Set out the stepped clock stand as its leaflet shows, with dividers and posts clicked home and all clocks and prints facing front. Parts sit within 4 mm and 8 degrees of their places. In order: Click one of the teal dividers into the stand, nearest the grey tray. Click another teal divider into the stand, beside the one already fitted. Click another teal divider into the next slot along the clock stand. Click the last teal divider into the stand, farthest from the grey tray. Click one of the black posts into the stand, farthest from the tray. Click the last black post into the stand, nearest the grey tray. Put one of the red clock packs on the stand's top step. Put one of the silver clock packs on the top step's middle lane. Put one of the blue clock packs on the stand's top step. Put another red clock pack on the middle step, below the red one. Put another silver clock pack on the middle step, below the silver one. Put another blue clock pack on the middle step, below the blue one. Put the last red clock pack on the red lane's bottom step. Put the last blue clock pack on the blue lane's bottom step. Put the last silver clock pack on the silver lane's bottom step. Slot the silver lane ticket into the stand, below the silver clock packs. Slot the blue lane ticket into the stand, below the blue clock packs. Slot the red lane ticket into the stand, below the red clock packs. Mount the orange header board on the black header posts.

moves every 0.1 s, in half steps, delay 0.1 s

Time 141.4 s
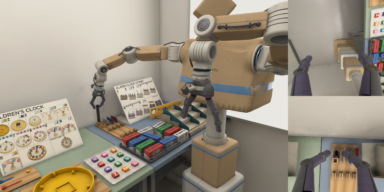C517 R412625602477594525572499570029t500477646i500523646e478535591 L546577420500600500439500580126t500575646i500426647e594500398

R506536499
R506530499500498502500
R504518499
hold
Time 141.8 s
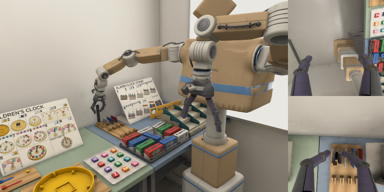C517 R412633602476594525571500570029t500477646i500523646e477539588 L546577420500600500439500580126t500575646i500426647e594500398

hold
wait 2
Rt500505500i500496500
hold
Rt500505500i500496500
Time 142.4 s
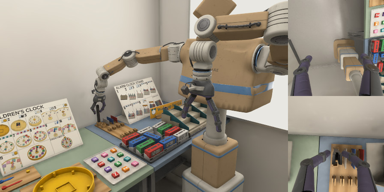C517 R412633602476594525571500570028t500478646i500522646e477539589 L546577420500600500439500580126t500575646i500426647e594500398

Rt500505500i500496500
Rt500505500i500496500
Rt500505500i500496500
Rt500505500i500496500
